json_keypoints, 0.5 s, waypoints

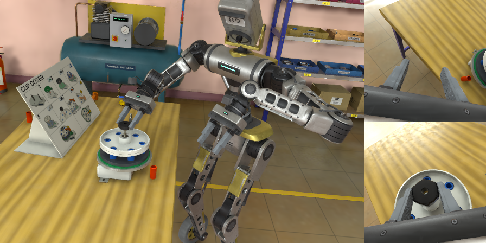R 557 -72 191, 76 22 -62, 28 -96 0, 45. L 479 260 241, 67 -6 -74, -9 -100 0, 60. Base. Camera 1194 853 761, -63 -64 -44, -74 67 9
{"right": {"points": [466.4, -98.8, 265.0, 547.9, -40.8, 191.2, 566.3, -103.4, 191.1]}, "left": {"points": [398.8, 266.8, 330.6, 475.5, 220.0, 241.5, 482.4, 300.0, 241.5]}, "base": [0.0, 0.0, 0.000]}

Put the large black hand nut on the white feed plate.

{"right": {"points": [465.9, -99.5, 257.9, 549.0, -46.2, 184.3, 564.5, -99.4, 184.0]}, "left": {"points": [398.9, 267.0, 330.5, 475.5, 220.2, 241.4, 482.4, 300.3, 241.5]}, "base": [-0.2, 0.0, 0.000]}
